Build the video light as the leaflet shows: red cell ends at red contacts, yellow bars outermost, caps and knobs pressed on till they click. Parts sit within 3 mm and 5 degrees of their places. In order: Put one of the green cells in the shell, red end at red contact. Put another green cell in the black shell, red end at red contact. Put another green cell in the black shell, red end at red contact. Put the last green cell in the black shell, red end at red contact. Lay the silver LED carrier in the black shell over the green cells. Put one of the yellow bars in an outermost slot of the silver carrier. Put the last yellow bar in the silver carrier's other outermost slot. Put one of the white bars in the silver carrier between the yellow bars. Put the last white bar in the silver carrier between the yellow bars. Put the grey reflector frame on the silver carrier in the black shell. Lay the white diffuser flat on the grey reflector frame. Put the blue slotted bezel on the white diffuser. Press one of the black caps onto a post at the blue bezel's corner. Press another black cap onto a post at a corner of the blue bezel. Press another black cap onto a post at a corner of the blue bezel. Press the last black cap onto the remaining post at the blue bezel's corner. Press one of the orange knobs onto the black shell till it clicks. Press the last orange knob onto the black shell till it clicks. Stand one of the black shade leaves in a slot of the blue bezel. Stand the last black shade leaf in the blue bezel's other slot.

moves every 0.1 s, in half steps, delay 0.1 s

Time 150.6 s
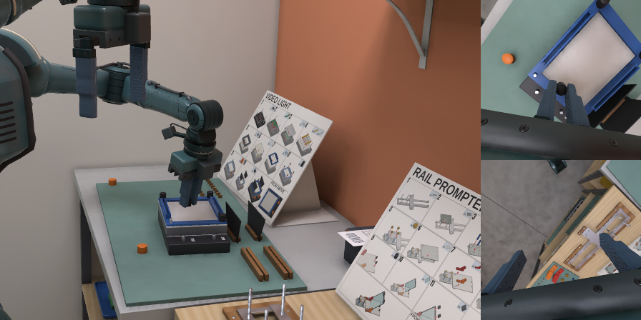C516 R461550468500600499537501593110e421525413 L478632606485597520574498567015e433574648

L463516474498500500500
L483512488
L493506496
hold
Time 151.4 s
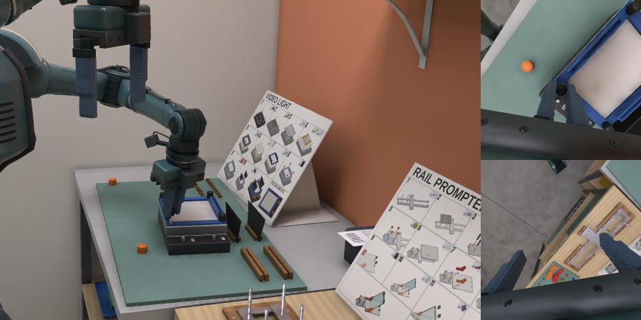C516 R461550468500600499537501593110e421525413 L471637601485597519574498567015e431575649

L500522500
L500516500
L498514500
L498514500
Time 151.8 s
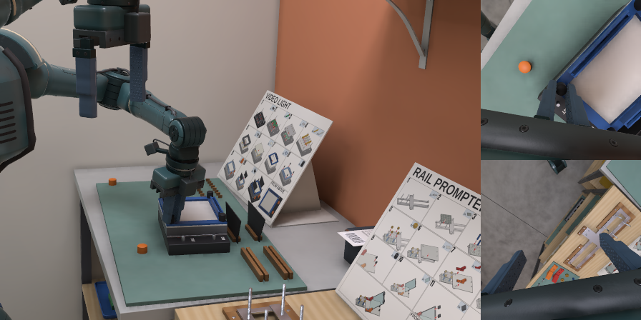C516 R461550468500600499537501593110e421525413 L471640601485597519574498567015e431577649

L498518500
L499518502
hold
hold
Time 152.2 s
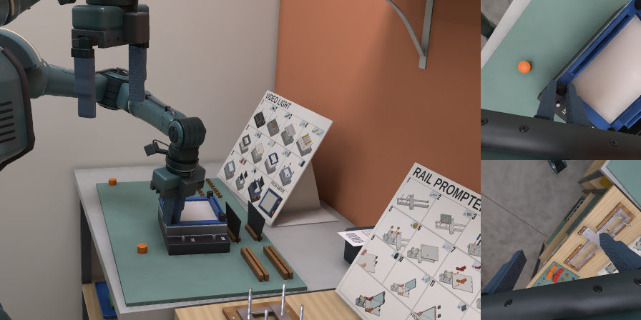C516 R461550468500600499537501593110e421525413 L471640601485597519574498567015e432577648

L498512500
L498506500
L500502500
L500498500
L500496500
hold
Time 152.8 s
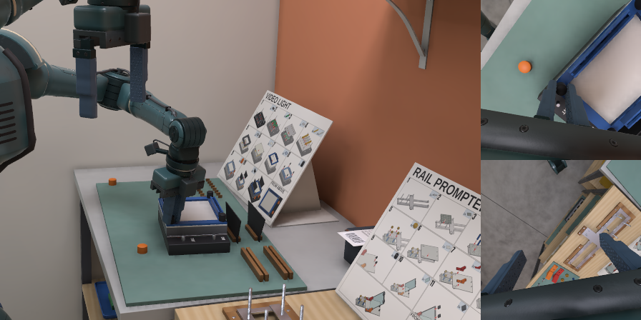C516 R461550468500600499537501593110e421525413 L471640601485597519574498567015e431577649

hold
L500496500500500500510
L500496500500500500507
hold
hold
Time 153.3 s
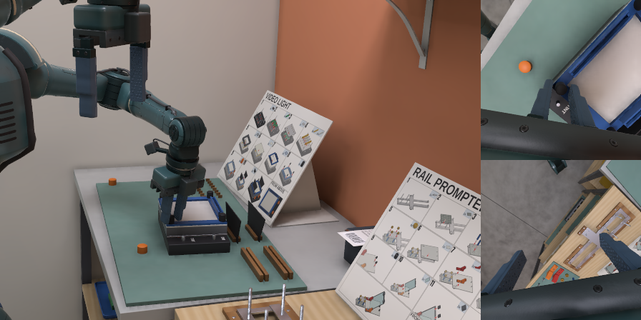C516 R461550468500600499537501593110e421525413 L471639601485597519574498567023e431577649

L500498500
L500482498
L495466495500500500512
L471464483500496500500
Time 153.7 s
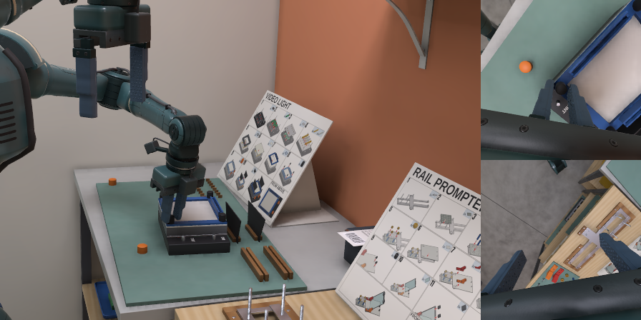C516 R461550468500600499537501593110e421525413 L471638601485597519574498567022e431576649

L444478467500494500500
L434514461500492500500
L441546463
L463556476500496502500
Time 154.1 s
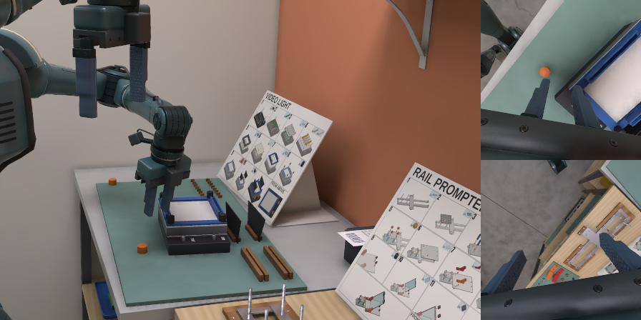C516 R461550468500600499537501593110e421525413 L462634596485597518571498570034e430576650

L483548488
L495528497498498500500
hold
hold
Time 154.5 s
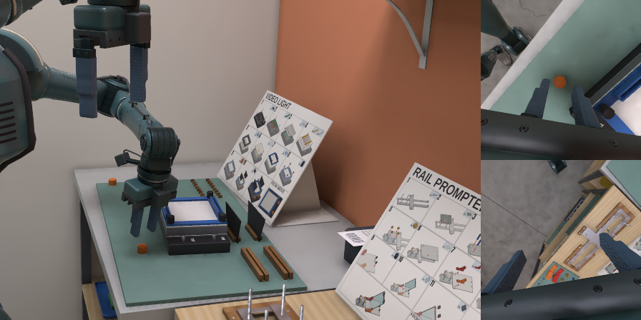C516 R461550468500600499537501593110e421525413 L456644592484597518570499572034e430581649

hold
L500516500
L500532500e503506495
L500540500
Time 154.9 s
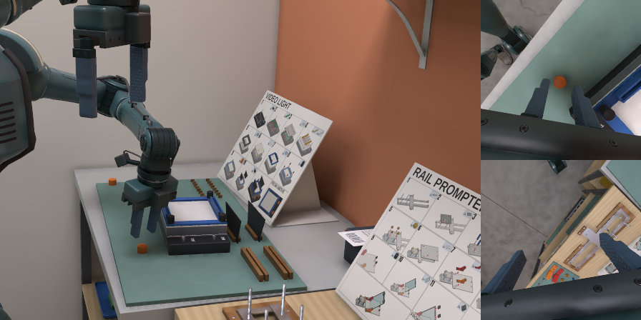C516 R461550468500600499537501593110e421525413 L456645592484597517570499572034e430581649

L500536500502500500500
L498530499
L500524500
L500514500
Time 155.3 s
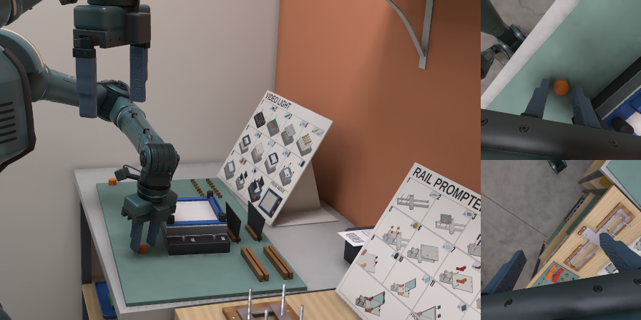C516 R461550468500600499537501593110e421525413 L456653592484597518570498572034e430584647

hold
hold
L500500500500500500466
hold
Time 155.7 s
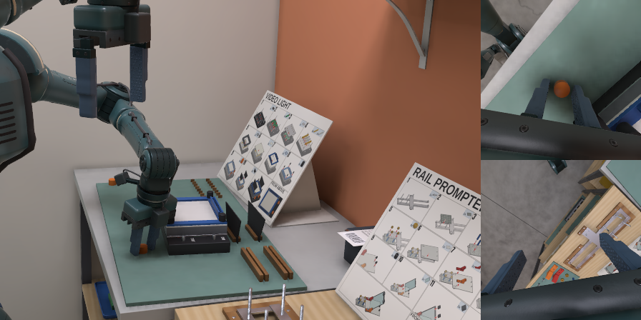C516 R461550468500600499537501593110e421525413 L456655592484597518570498572034e430585647

hold
hold
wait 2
L502496500
L502476500500502500500
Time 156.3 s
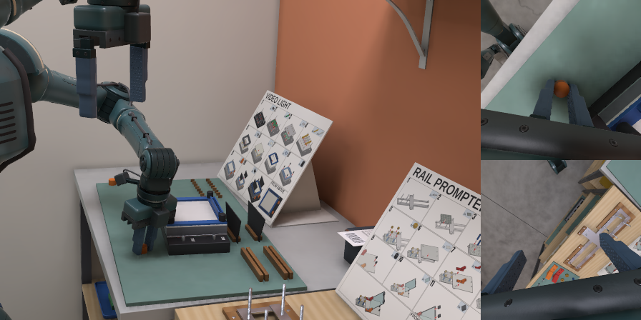C516 R461550468500600499537501593110e421525413 L456655592484597518570498572021e430585647

L506454500500506500500
L516430504498512500500
L531416507498516500500
L552416510500522500500
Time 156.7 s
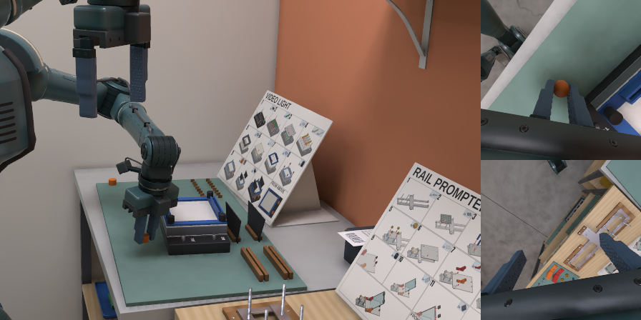C516 R461550468500600499537501593110e421525413 L458646593485597518573499568021e431581648

L571428511500528500500
L586450513500532500500
L595472515500534500500e533478475
L599496516502536500500e534486471
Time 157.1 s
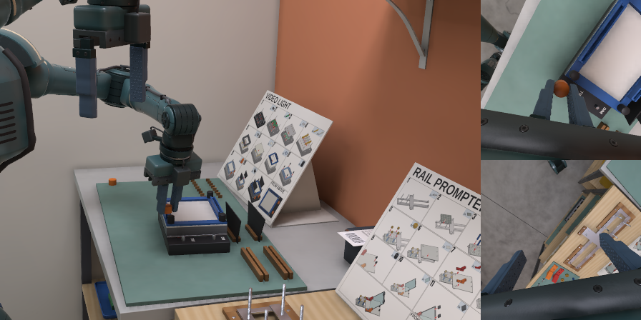C516 R461550468500600499537501593110e421525413 L471631595488597520584499554021e435574646

L595518515502536500500e533496467
L578544513502532500500e524510471
L561560511501528498500e520518472
L536558505501520498500
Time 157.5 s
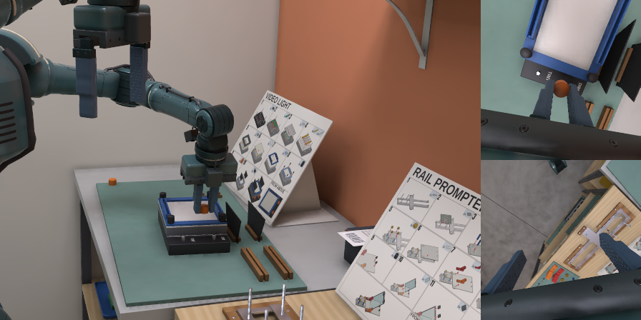C516 R461550468500600499537501593110e421525413 L490633598493597524595500531021e442573639

L517544502500512498500
L502526501
hold
L500502500
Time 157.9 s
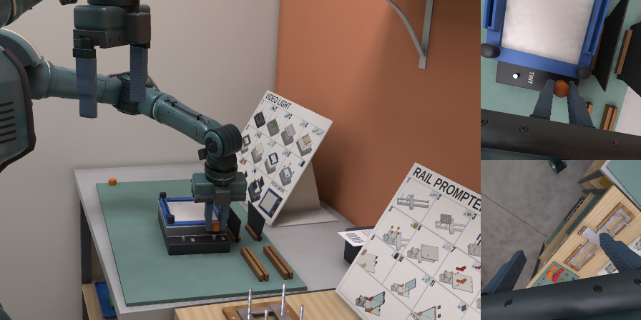C516 R461550468500600499537501593110e421525413 L495642599496597524598499521021e444577637

hold
L500502500
L498510499
L495520497
L495524497
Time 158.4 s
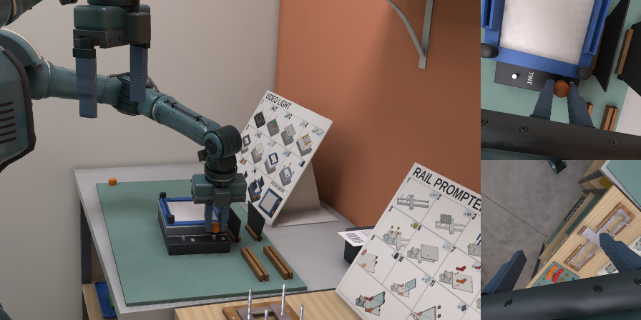C516 R461550468500600499537501593110e421525413 L495643599496597524598499521021e444577637

L498520499
L500516500
L500514500
L500516502
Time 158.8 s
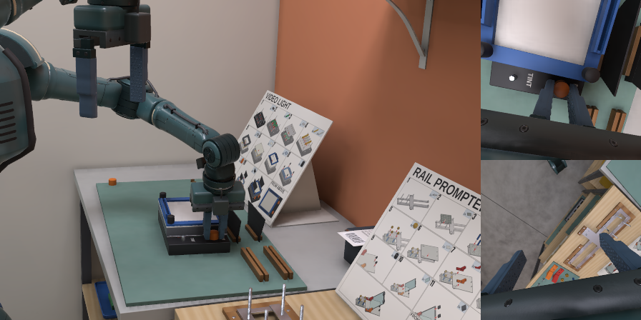C516 R461550468500600499537501593110e421525413 L495648599496597524598499522021e443579636

L499520502
hold
hold
L498512500
L500506500
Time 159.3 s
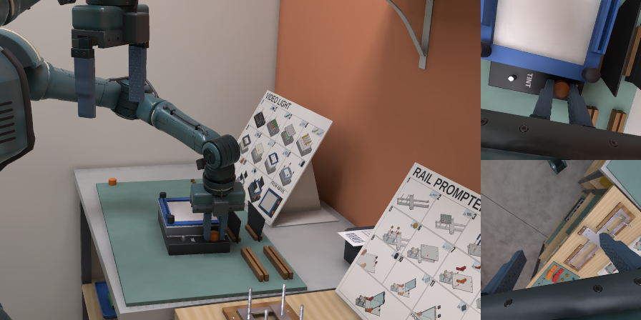C516 R461550468500600499537501593110e421525413 L495648599496597525598498522021e444579636

L500502500
L500498500
L500496500
hold
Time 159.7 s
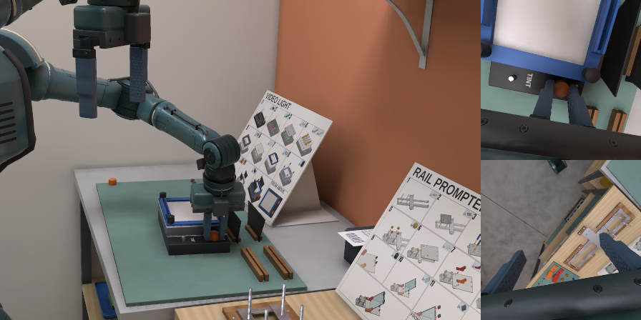C516 R461550468500600499537501593110e421525413 L495648599496597525598499521021e443579636

hold
L500496500500500500510
L500496500500500500507
hold
hold
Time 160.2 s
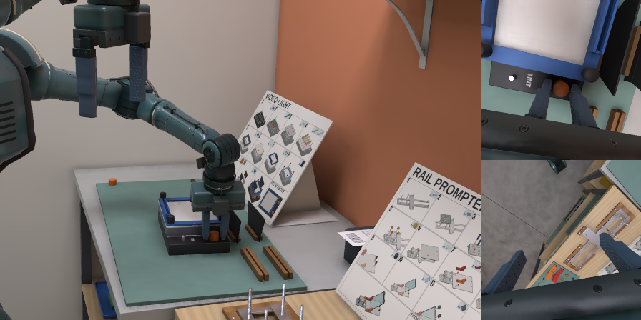C516 R461550468500600499537501593110e421525413 L495647599496597525598498521028e443579636

L500492500
L500472500
L494450508498500500506
L486432524498500499500
L469430547496500499500
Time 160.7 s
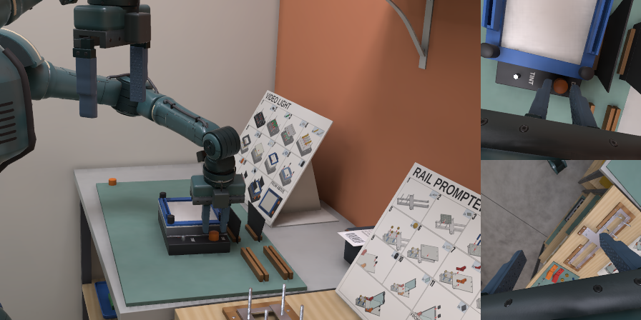C516 R461550468500600499537501593110e421525413 L494640600496597524598499521033e441575640

L455434567496498499500e442460566
L444448580494498500500
L440458587494498500500
L436470590494498500500
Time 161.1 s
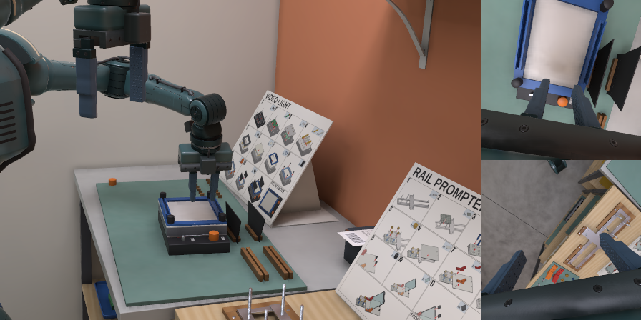C516 R461550468500600499537501593110e421525413 L486628612497598521597498522034e431569650

L437476592496498499500
L435482593496498499500
L435484593496500499500
L435490595496500501500
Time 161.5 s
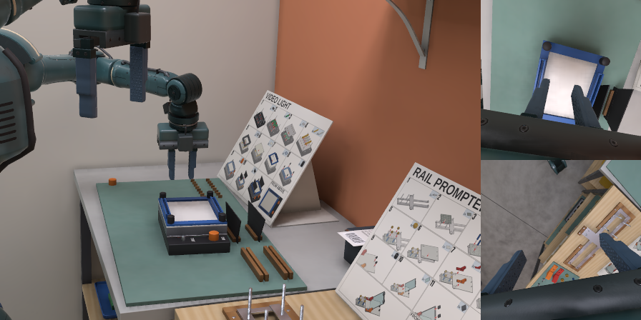C516 R461550468500600499537501593110e421525413 L473623631498599517597498523034e410565662

L435494595496498501500
L435496595494498500500
L435498595
L435504593496498499500
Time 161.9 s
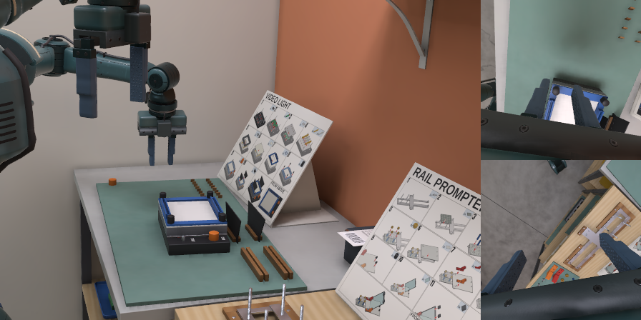C516 R461550468500600499537501593110e421525413 L459621651499599513597498524034e388561667

L435508593496498499500
L435510595496498499500e428488491
L435514595496498499500
L437518592494498500500
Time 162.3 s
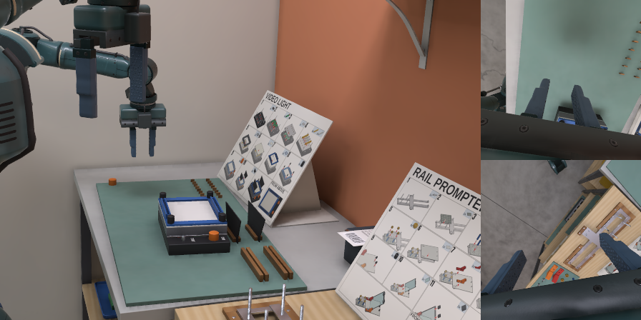C516 R461550468500600499537501593110e421525413 L443623673499600509597498525034e368557665

L437524592496500499500
L439530592496500499500
L438540588496498499500
L444550580496498499500
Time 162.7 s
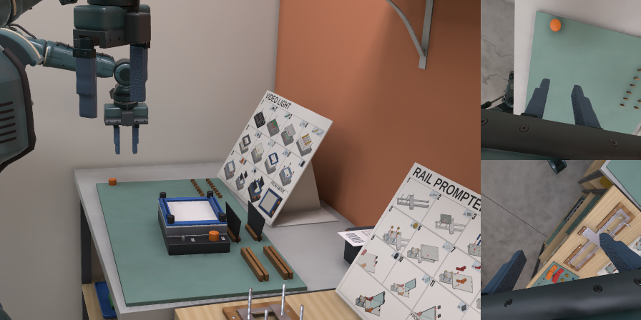C516 R461550468500600499537501593110e421525413 L432628690500600505597499526034e362555663

L452562570496498499500
L466562552496500499500
L480554528498500499500e514514505
L492536510
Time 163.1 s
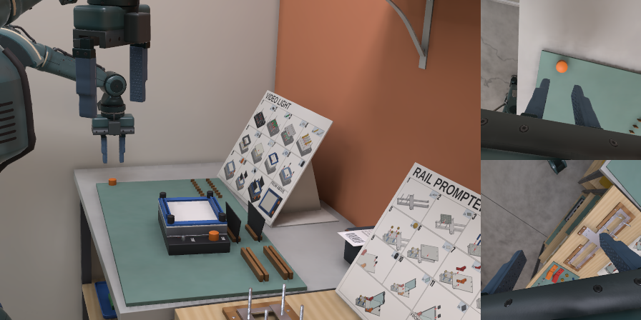C516 R461550468500600499537501593110e421525413 L421641705501600501596499527034e365557664

L499516502
hold
L500500500
hold
L502510500
